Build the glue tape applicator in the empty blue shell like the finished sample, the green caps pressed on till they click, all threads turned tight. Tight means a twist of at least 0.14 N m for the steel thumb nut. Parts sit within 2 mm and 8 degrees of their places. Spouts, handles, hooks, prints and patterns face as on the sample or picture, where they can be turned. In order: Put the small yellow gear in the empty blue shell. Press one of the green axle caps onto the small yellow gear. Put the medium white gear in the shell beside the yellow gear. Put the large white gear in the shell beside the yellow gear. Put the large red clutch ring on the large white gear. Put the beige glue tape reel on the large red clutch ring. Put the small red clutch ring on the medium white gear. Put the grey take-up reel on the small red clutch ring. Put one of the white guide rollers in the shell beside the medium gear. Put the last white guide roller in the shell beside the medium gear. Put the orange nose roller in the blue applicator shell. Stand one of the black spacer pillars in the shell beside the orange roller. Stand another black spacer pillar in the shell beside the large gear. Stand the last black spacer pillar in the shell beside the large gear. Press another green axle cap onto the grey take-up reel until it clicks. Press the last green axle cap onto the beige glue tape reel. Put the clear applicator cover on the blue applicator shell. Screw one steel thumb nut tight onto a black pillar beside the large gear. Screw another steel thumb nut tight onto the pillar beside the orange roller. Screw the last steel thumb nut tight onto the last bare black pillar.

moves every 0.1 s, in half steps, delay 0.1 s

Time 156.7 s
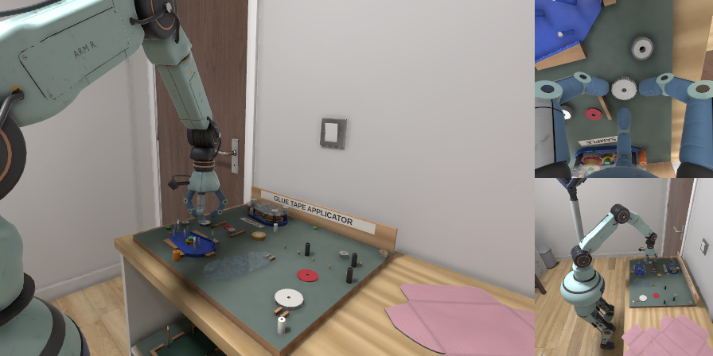C513 R456578450500600500495500600040t500472633i524514633m476514633e441456388

R502520503
R501516502
hold
hold
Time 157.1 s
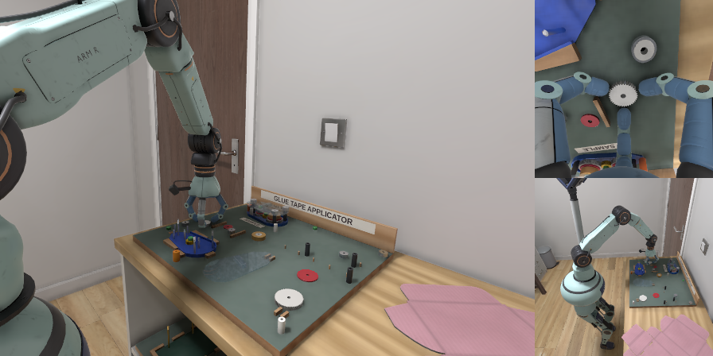C513 R456583451500600500495500600040t500472633i524514633m476514633e442459390

hold
Rt500506500i495497500m504497500
hold
Rm504497500
Rt500503500i495497500m505497500
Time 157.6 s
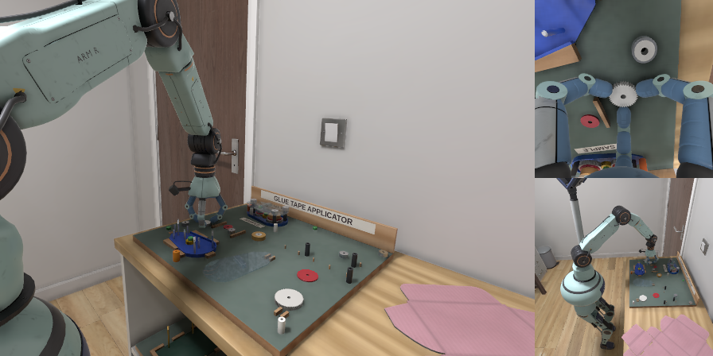C513 R456582451500600500495500600030t500478633i520511633m480512633e442459390

Ri495497500m505498500
Rt500498499i499499499m501500499
R500502500t500500498i496498497m504498497
Rt500502498i495498496m505497496
Ri495498497
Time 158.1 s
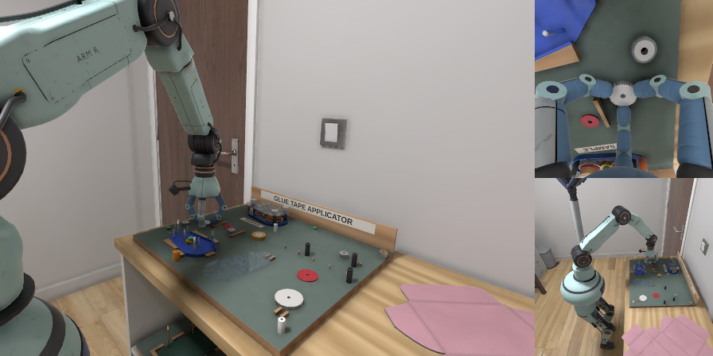C513 R456582451500600500495500600027t500477632i518510632m482510632e442459390

Rt500504499i496497498m504498498
Ri495497498m505497498
Rt500505498i495496497
Ri494495497m506496497
R500496500
R500486500
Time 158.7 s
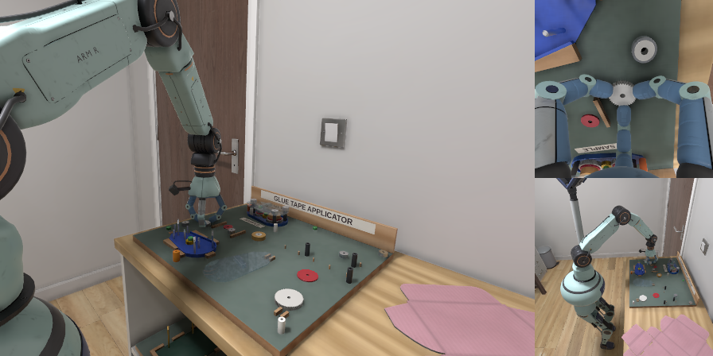C513 R456582451500600500495500600026t500477632i517510632m482510632e442459390

R500468500500506500500
R500448500500516500500
R497438490500526500500
R493434470500532500500
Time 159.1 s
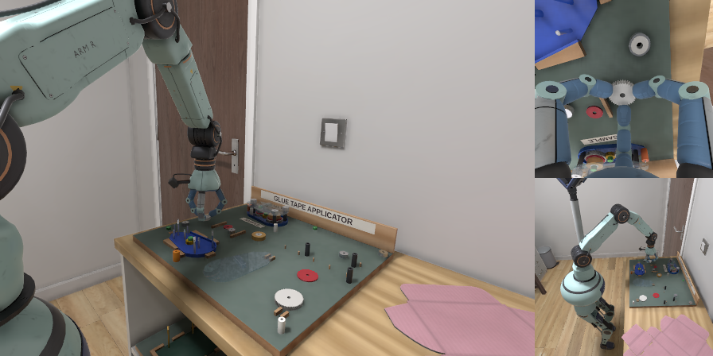C513 R456574450500600500503500600026t500477632i517510633m482510632e441452386

R486448448500534500500
R482472429498534501500
R479490418498534501500
R480498416499536498500
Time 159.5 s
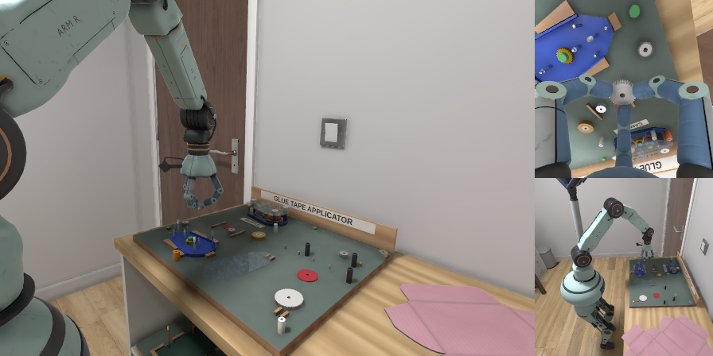C513 R453565438500600500528500596026t500477632i517510633m482510632e438441375

R482508426499536498500
R487524450498534501500
R494534472498526501500
R498538491498512501500
